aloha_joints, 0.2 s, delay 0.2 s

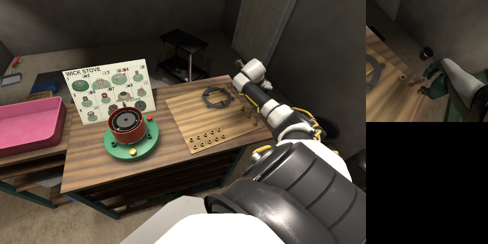R joints 6 56 68 19 -80 87, 318 -735 181, -1 0 -100, -17 -99 0, 26, tips 15 26 124, 23 67 125, 7 67 125, -10 40 66, -21 39 59. Torso joints 459. Base. Head -39 52. Camera 49 -54 775, 49 -38 -79, -62 -78 0
[0.104, 0.986, 1.182, 0.332, -1.395, 1.514, 0.27, 0.015, 0.026, 0.124, 0.023, 0.067, 0.125, 0.007, 0.067, 0.125, -0.010, 0.040, 0.066, -0.021, 0.039, 0.059, 0.459, 0.000, 0.000, 0.000, -0.674, 0.901]

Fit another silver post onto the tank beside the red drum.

[0.088, 1.003, 1.135, 0.353, -1.358, 1.528, 0.28, 0.015, 0.026, 0.124, 0.023, 0.068, 0.125, 0.007, 0.067, 0.125, -0.010, 0.041, 0.065, -0.021, 0.040, 0.059, 0.459, 0.000, 0.000, 0.000, -0.673, 0.901]
